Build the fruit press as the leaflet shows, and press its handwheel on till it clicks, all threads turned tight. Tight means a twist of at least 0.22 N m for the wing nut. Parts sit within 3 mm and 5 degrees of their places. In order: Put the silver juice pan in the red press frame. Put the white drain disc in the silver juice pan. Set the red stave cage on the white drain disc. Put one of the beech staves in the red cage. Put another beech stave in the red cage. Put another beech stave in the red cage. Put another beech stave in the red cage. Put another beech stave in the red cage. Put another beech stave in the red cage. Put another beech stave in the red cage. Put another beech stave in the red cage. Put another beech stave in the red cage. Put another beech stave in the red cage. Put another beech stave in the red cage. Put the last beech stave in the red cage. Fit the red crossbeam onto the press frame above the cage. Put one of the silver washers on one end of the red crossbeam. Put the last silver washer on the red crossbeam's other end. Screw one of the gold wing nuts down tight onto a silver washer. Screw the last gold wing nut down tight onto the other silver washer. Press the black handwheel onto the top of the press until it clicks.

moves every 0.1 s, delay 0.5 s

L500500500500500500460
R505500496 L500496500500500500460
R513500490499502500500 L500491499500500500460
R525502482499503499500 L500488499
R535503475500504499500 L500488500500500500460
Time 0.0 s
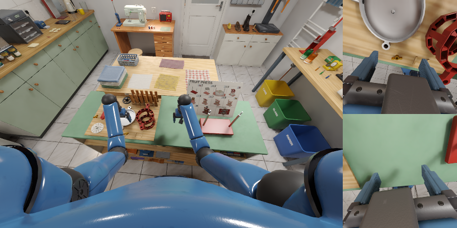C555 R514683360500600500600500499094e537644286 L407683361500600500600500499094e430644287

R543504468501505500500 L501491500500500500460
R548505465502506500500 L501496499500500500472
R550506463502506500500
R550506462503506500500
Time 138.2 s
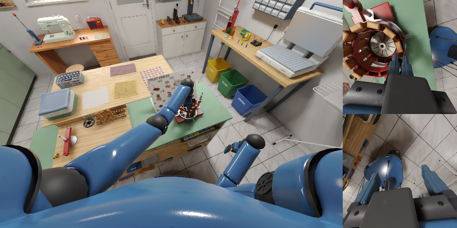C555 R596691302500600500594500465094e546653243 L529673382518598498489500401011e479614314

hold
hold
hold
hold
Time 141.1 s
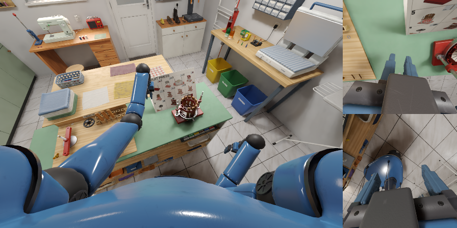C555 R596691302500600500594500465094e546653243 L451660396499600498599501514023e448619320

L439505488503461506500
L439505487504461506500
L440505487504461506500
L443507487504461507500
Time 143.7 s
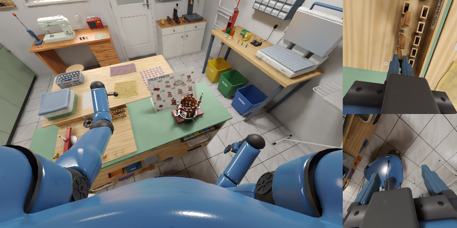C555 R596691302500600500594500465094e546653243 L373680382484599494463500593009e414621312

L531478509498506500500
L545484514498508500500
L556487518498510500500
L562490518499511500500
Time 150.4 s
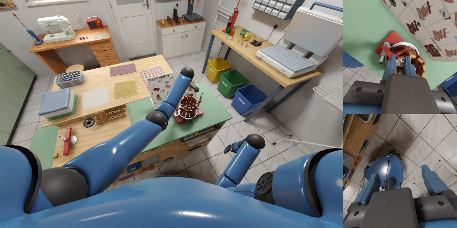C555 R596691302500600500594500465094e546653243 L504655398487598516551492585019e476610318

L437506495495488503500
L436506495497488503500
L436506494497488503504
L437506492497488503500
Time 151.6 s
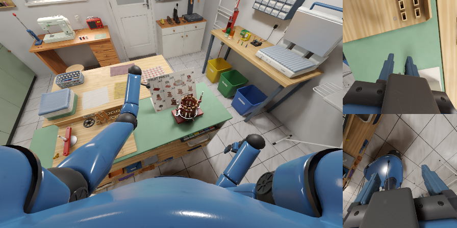C555 R596691302500600500594500465094e546653243 L420662392473596489499511599028e439619320

L440507484503490504500
L444511484504490504500
L451514487505492503500
L467520491503495502500
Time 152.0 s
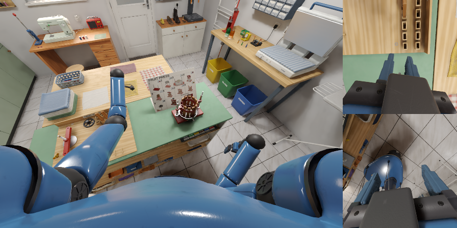C555 R596691302500600500594500465094e546653243 L392664386472595486480509598028e426620317

L483523495502497502500
L494522498
L500518500
L501510500
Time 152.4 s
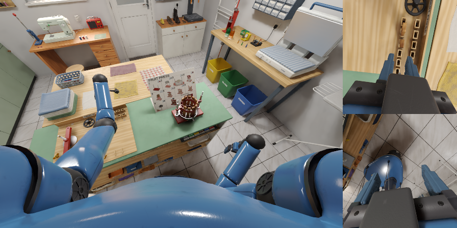C555 R596691302500600500594500465094e546653243 L368669379470594487466502594028e415621313

hold
L500500500
hold
L500499500500500500472
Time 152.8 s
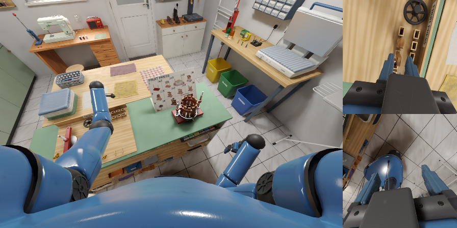C555 R596691302500600500594500465094e546653243 L363679378468594488463500593028e414621312

hold
hold
hold
hold
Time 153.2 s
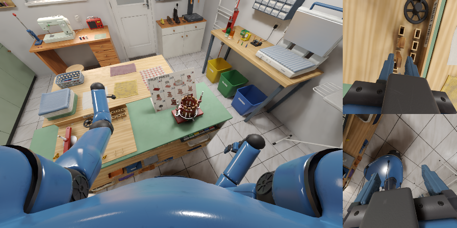C555 R596691302500600500594500465094e546653243 L363680378468594488463500593028e414621312

hold
hold
hold
L500499500
L500490500
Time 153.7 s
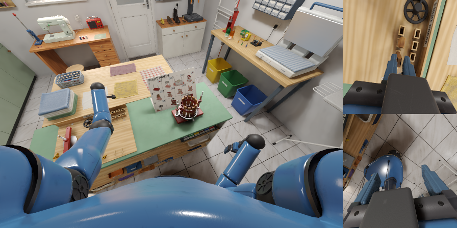C555 R596691302500600500594500465094e546653243 L363680378468594488463500593009e414621312

L501480500
L502473500
L505469501499501500500
L515470505498504499500
L525475510498508499500
L539480515498511499500
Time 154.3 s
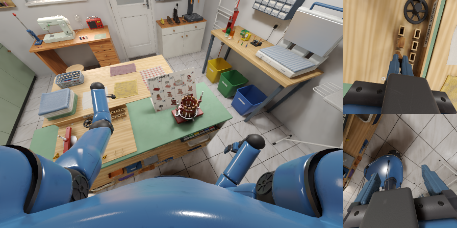C555 R596691302500600500594500465094e546653243 L363677378468594488463500593009e414621312

L550484518497514499500
L556486519497516499500
L558488519497517499500
L559489518498517499500
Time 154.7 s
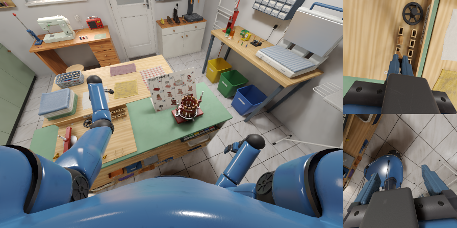C555 R596691302500600500594500465094e546653244 L368664380468594488467501595009e417621314

L558489516499517499500
L559489514499517498500
L560490513499517498500
L561491511500517499500
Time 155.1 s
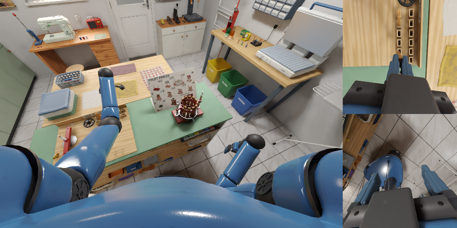C555 R596691302500600500594500465094e546653243 L390657387467594491489505599009e428621317

L561491509500517499500
L561491507500518499500
L561490506501518499500
L561491504501518499500
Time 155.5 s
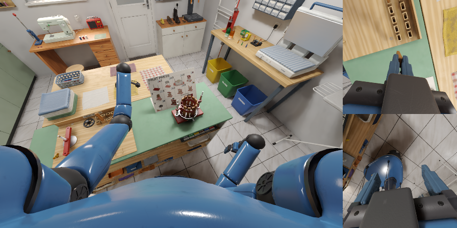C555 R596691302500600500594500465094e546653243 L416653394467594498515508599009e440620319

L562492503501518499500
L562492502502517499500
L562492501503517498500
L562493499504518498500
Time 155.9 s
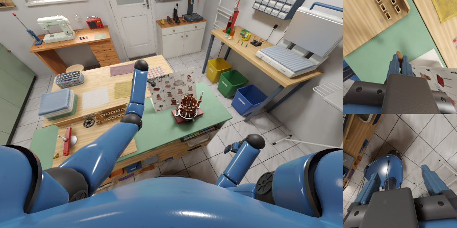C555 R596691302500600500594500465094e546653243 L443649398469595507541507591009e452619319

L563494497505518498500
L563494495506517498500
L561495493505517498500
L555498489502516499500
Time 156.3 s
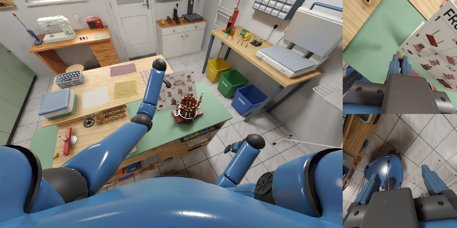C555 R596691302500600500594500465094e546653243 L470645399473595517564504577009e465617318

L545501486500513500500
L532503487498509501500
L520503490497506502500
L509501495498503501500
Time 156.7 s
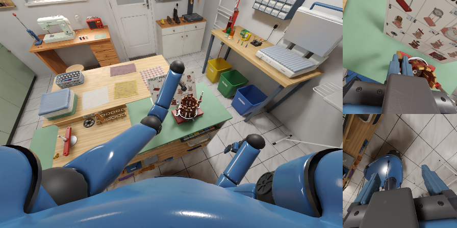C555 R596691302500600500594500465094e546653243 L494643398481594529580498560009e473617314

hold
L499500500
hold
L499501500
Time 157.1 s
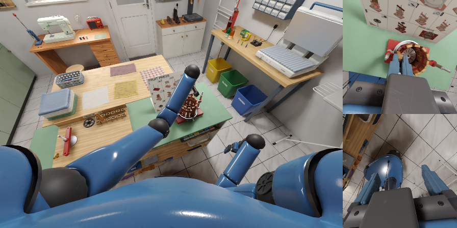C555 R596691302500600500594500465094e545653243 L515643393486594532591499542009e482615311

L499506500
L499512500500500499500
L499516500
L499519500
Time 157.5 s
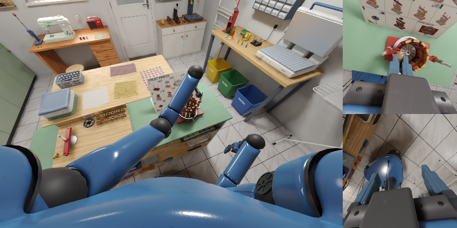C555 R596691302500600500594500465094e546653243 L517644392486594531591500540009e483614311

L500526500
L500532500
L500534499
L500532499
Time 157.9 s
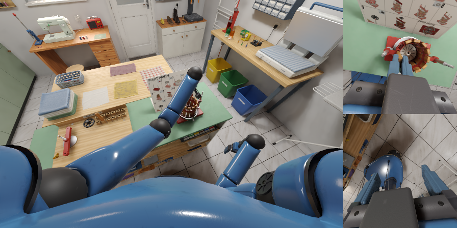C555 R596691302500600500594500465094e546653243 L517647392487594531591499540009e482616310

L500526500
L500520500
L500515499
L500512499501500500510
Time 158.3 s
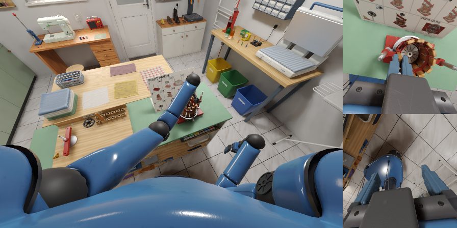C555 R596691302500600500594500465094e546653243 L517660392487594531591499541009e480619308

L500507500
hold
hold
hold
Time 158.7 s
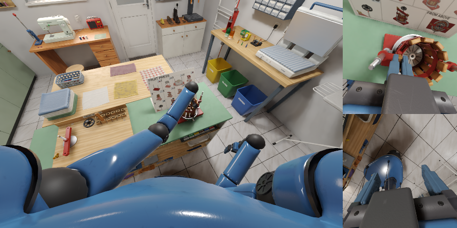C555 R596691302500600500594500465094e546653243 L517671392487594531591499541009e480621307

hold
L500491500
L500481500
L500478505500499500500
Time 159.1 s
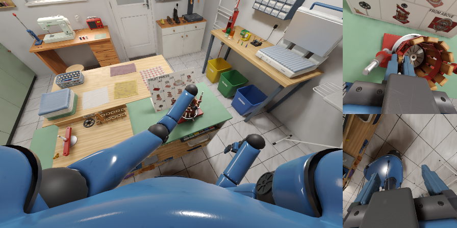C555 R596691302500600500594500465094e546653243 L517673392487594532591499540019e480621307

L500480510500498499500
L494481516500496498500
L484482519499494498500
L466486516495490499500
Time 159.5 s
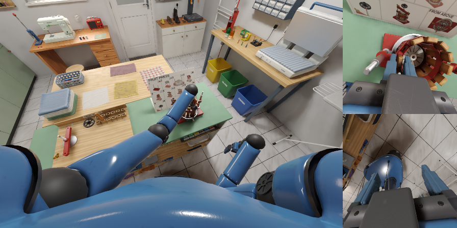C555 R596691302500600500594500465094e546653243 L517671392487594532591499541019e480621307

L450491510492487501503
L440496503490485502500
L436500498489484502500
L436502496490484502500
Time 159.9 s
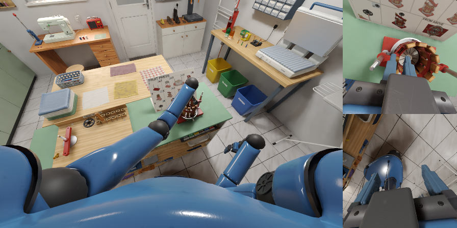C555 R596691302500600500594500465094e546653244 L515662397487594531589497545019e480615312

L437502496491484503500
L437503495491484503500
L438503494492484502503
L438504494494484501500
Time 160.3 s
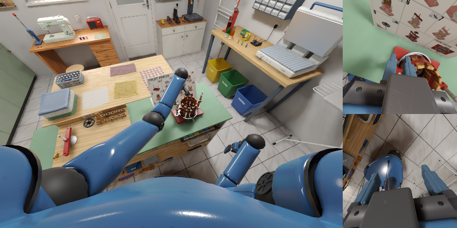C555 R596691302500600500594500465094e546653243 L493659401481597516579505562020e470612319

L437504493495484501500
L438504492495484501500
L439503491497484501500
L439503490498484500500
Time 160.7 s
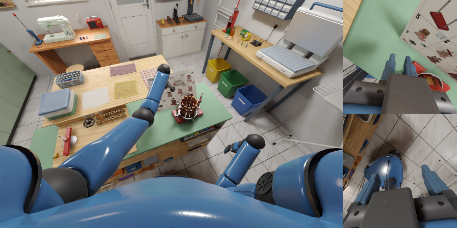C555 R596691302500600500594500465094e546653243 L465660399477597497561517577025e458611324

L439504489499484500503
L439504489500484501500
L440504488502484501500
L440503486503484501500
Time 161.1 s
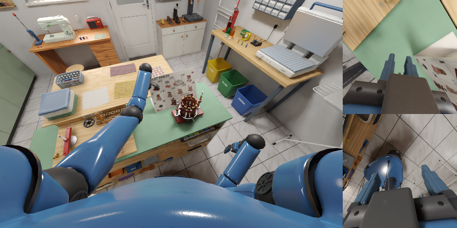C555 R596691302500600500594500465094e546653243 L437662396478596484540524588025e444611325

L440504485503483501500
L441504484504483502500
L441504483506484503500
L441505482508484503500
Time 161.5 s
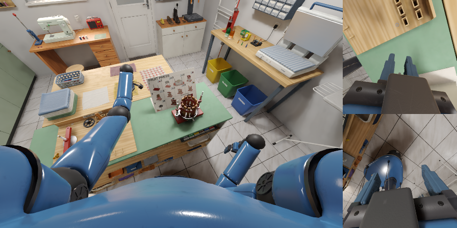C555 R596691302500600500594500465094e546653243 L410664391482596478517525595027e429612324

L442506481509484503500
L447509482509486504500
L456514484508488504500
L471519489506492502500
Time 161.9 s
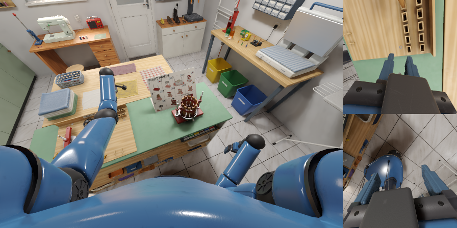C555 R596691302500600500594500465094e546653243 L384665384486597480492519598028e416613319

L485523494504495501500
L495522499
L499518500
L500509500
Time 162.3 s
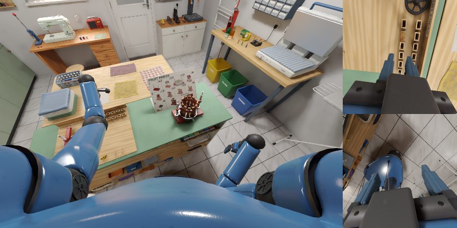C555 R596691302500600500594500465094e546653243 L362668377486598488471507596028e408616314

hold
hold
hold
hold
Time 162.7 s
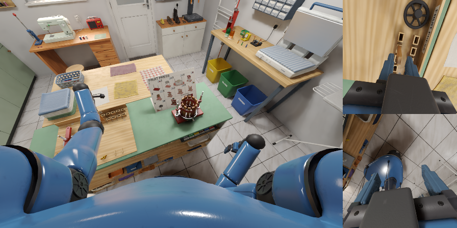C555 R596691302500600500594500465094e546653243 L354679374485599493463500593028e404618310

L501500500
hold
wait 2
L500500499500500500472
hold
